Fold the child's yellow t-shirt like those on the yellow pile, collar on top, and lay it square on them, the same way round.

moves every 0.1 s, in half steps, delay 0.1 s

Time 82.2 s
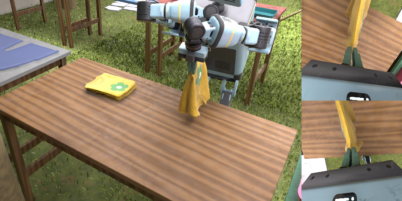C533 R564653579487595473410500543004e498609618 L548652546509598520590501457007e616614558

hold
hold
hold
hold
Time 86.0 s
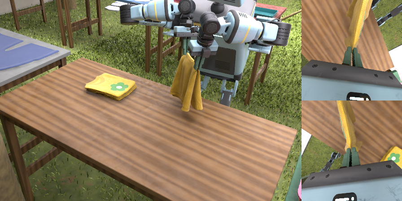C533 R544650586504595469404495472004e475619635 L554650551490598519596504528006e635609553

R469498505501470502500 L508496518501470502500e529486500
R470496502501470502500 L506498519501470502500e527486501
R472498501501468502500 L504498520501468502500
R470500502501468502500 L505498522501468502500
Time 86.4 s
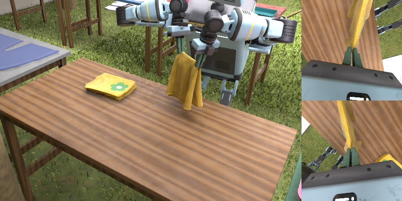C533 R538649587510595471413494450004e470623640 L556649555485598516587505550006e641606554

R470498500501468502500 L506498524502468504490
R471498500501468502500 L505498526502468504500
R471498500500466504500e487504521 L503498527503468501500
R471498500502466504500e488504518 L500498529503466501500
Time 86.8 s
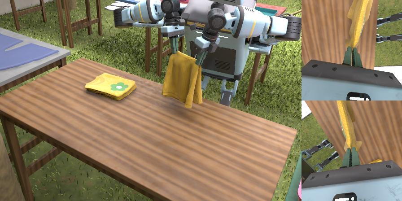C533 R531649587515596475428493431004e467626645 L557649560480597513572506569005e645603554

R471498498501466502500 L500496529501466502500
R472498497501466502500 L500498529501466502500
R474498496501466502500 L499500531501466502500
R476500495501466502500 L496498535502466504500
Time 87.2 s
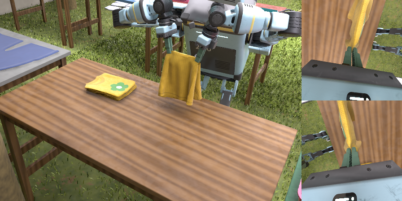C533 R525648586520596480448493415004e465628647 L557649567476597507552507585005e647599556

R476500495501468502500 L494498536502466504500
R476498495501466502500 L494500536503466501500
R479498496502466504500 L492500536503468501500e490490507
R481500496502468504500 L490500537503468501500e485502500
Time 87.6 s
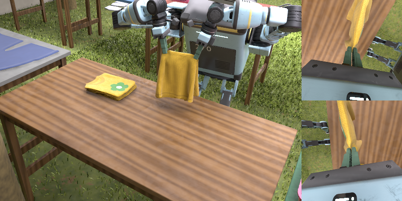C533 R520648585522596486471493404004e465630647 L555648575473596502529506595005e646595559

R481500496501468502500 L490500537503466501500e480504500
R483500497503468501500e500492500 L490498537503466501500e477502502
R484500498503468501500e502482504 L487498539501468502500e473500503
R484498498501468502500e503486501 L485500540501468502500e472490510
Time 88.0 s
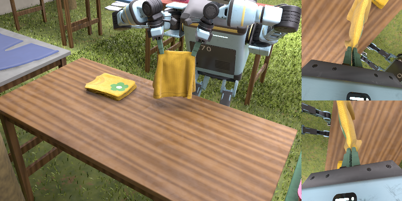C533 R516648585524597494495495400004e465629646 L553648583472596496505506600005e641596559

R486500498501468502500e502488499 L484500538503468501500e468490512
R488500497501470502500e503482501 L483498536503470501500e467496510
R488498499503472501500e503478501 L483500536503472501500e466494513
R489498500503472501500e503480501 L483500536503472501500e463494514
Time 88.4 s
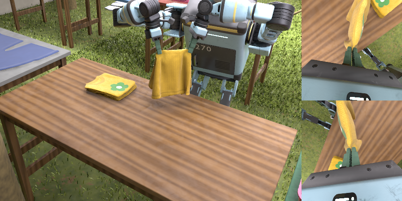C533 R513648584524597500518496402003e466625646 L550648591473596491482504598005e634594562

R490498502500472500500e504486498 L480498535501472502500e459500512
R492500501500472500500e504488498 L480500535503472501500
R491500500503474501500e505482498 L480500533503472501500
R494500501503474501500e506476499 L481498530503474501500e462494519
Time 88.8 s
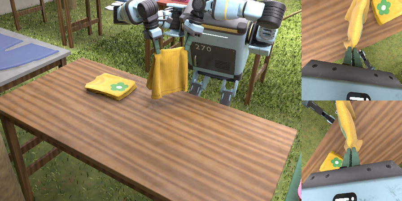C533 R511648584523597506537497407003e467622646 L545648598475596487462503593005e626592566

R496500502500476500500e505476502 L483500530501476502500e460508513
R496502502502476499500 L482502528503476501500e462506517
R495498502503478501500e505486498 L479498527502478499500e467494524
R497498503501478502500e506480499 L481498526502480499500e465500520
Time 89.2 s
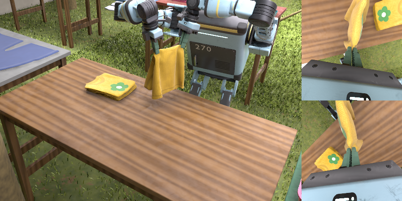C533 R510648585521597511553498415003e468618646 L541648605477596484446501584005e618592570

R497500503500480500500 L483500525500480500500e464512512
R497500503502482499500 L484500523501480502500
R497500503502482499500e504492498 L483500521501482502500
R498500505500482500500 L485500520502484499500
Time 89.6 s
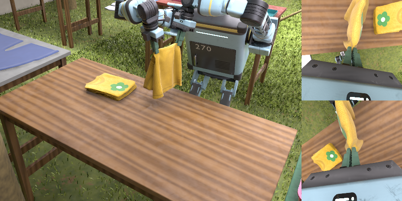C533 R510648586519597515565499424003e469616645 L537648610479596481435501576005e611593573

R500498504500484500500e504492498 L487500519502484499500
R499500503502486499500e504488500 L485500515500486500500
R499500503502488499500 L487500515500488500500
R499500503500490500500e503486503 L489500514501488502500
